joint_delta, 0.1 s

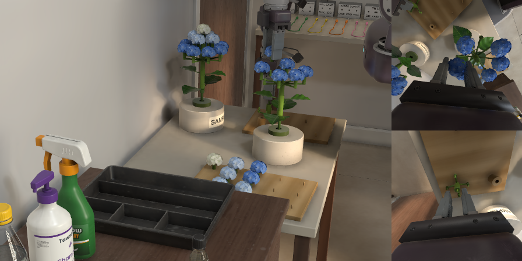R joints 14 52 35 78 0 16 -13, 441 -283 806, -1 0 -100, 0 100 0, 26. L joints -35 30 17 97 0 35 74, 396 -45 1003, 0 0 -100, -63 78 0, 38. Torso joints 786. Base. Camera 88 1640 1446, 28 -89 -37, -95 -30 2

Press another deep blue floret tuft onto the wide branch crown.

R500500500500501500499500 L501501501499500497499490 B500500500
